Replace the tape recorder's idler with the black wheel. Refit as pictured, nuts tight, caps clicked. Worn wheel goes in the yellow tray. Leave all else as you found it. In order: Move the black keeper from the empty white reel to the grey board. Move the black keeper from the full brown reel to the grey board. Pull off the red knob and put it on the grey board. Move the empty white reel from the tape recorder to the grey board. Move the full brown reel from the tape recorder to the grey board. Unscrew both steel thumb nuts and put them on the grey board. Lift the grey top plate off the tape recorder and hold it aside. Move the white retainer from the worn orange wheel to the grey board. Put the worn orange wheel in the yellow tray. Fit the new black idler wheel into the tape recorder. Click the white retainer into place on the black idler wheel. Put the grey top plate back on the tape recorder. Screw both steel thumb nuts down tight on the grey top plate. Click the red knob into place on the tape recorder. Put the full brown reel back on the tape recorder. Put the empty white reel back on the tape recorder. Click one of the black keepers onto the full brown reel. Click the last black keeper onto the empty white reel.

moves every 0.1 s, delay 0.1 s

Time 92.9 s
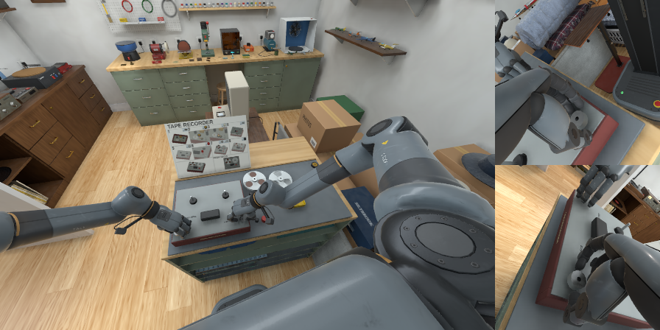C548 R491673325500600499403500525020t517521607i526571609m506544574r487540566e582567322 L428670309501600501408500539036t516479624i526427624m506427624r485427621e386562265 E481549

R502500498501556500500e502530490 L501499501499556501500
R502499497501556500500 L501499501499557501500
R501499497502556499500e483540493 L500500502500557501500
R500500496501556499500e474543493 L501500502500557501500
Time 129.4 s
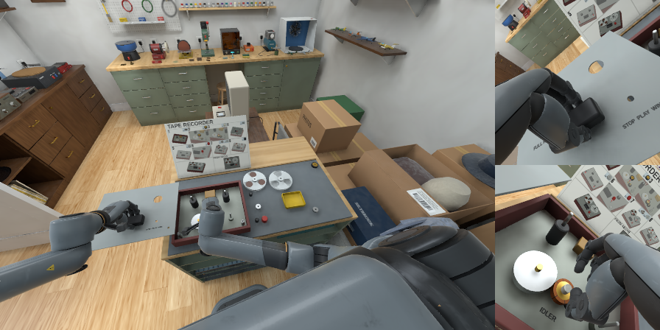C548 R457672329498600505470495595012t517527608i526566609m506544575r487540567e552626274 L390652313500600500521500402029t517476623i526431625m506430625r485430621e371550221 E481549

R501506500
R502512499
R502513499
R501511499
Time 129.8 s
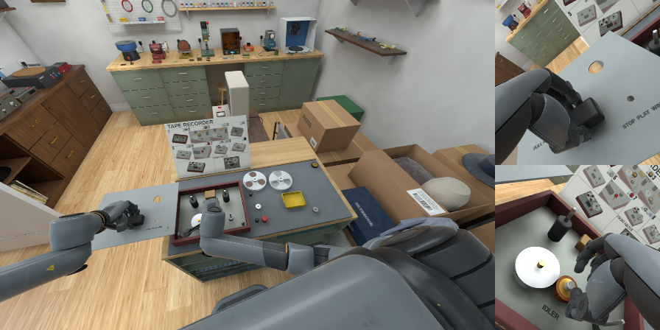C548 R458676328498600504470495595012t517527608i526566609m506544575r487540567e552626274 L390652313500600500521500402029t517476623i526431625m506430625r485430621e371550221 E481549

R500509499
R500508499
Lt509451474
R501501500
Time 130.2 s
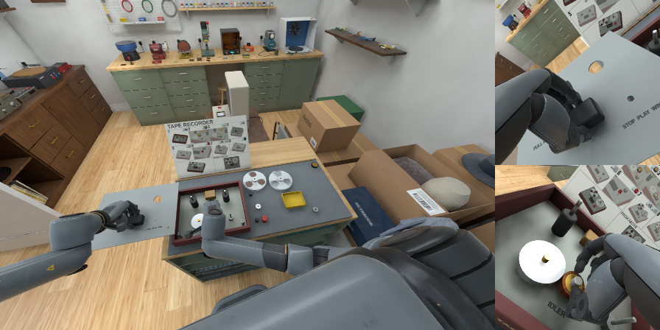C548 R458679328498600504470495595012t517527608i526566609m506544575r487540567e552626273 L390652313500600500521500402029t517476623i526431625m506430625r485431621e371550221 E481549

hold
hold
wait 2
Rt500505500i499495500
hold
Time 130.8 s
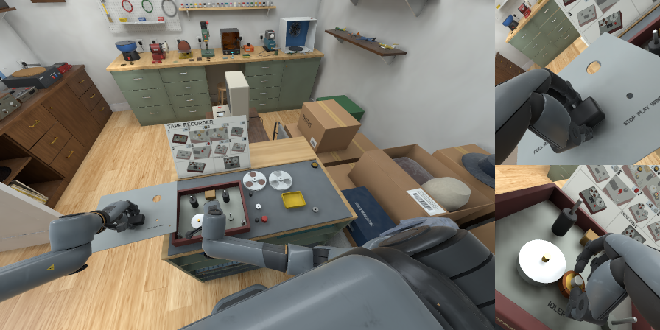C548 R458679328498600504470495595012t517527608i526566609m506544575r487540567e552626273 L390652313500600500521500402029t519476623i526431625m506431625r486432621e371550221 E481549

Ri499495500
Ri499495500 Lt505450474
Rt500501500i499495500
Rt500496500i499495500
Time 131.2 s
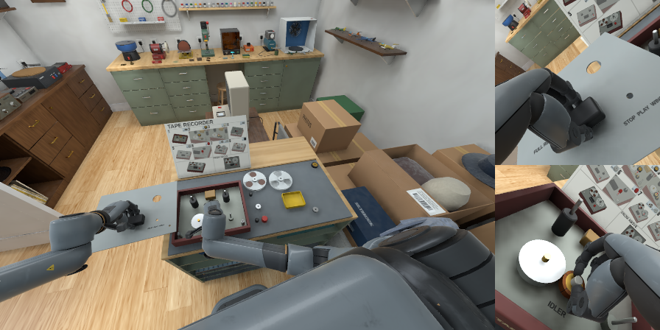C548 R458679328498600504470495595004t517531608i525559609m506544575r487540567e552626273 L390652313500600500521500402029t519476623i526431625m506431625r486432621e371550221 E481549

Rt500498499i500499499
Rt501505497i500494496m500500499r500500499
Rt502513495i499489493m500500497r500500497
Rt502516493i499485490
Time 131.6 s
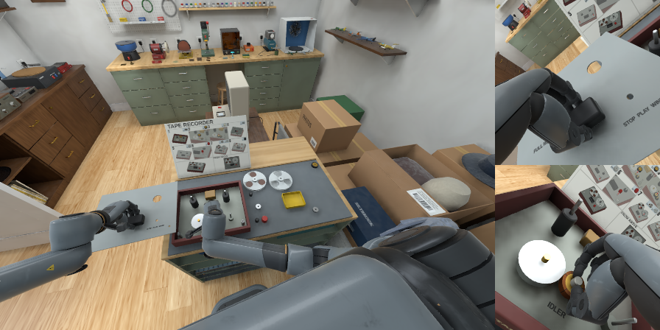C548 R458679328498600504470495595003t517531607i525557608m506544574r487540566e552626273 L390652313500600500521500402029t518476623i526431625m506431625r486432621e371550221 E481549

Ri499486491m500500497r500500497
Rt502515493i499484490m500500497r500500497
Rt502513495i499486492m500500497r500500497
Rt501509497i499489495m500500497r500500497
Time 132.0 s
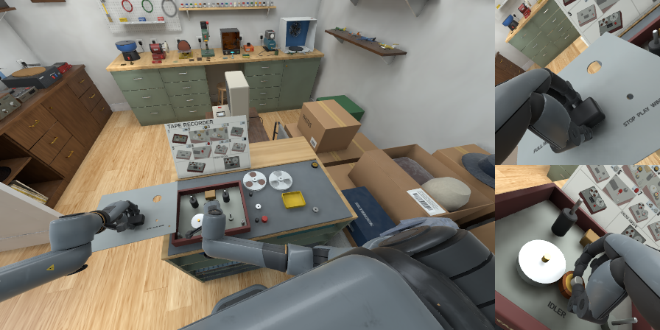C548 R458679328498600504470495595001t517533607i525557609m506544570r487540562e552626273 L390652313500600500521500402029t518476623i526431625m506431625r486432621e371550221 E481549

R501498499t501506498i499492496m500500497r500500497
R501496499m500500497
R501494499t502508497i499490494m500500497r500501497
R501492499t502509496i499489493m500500497
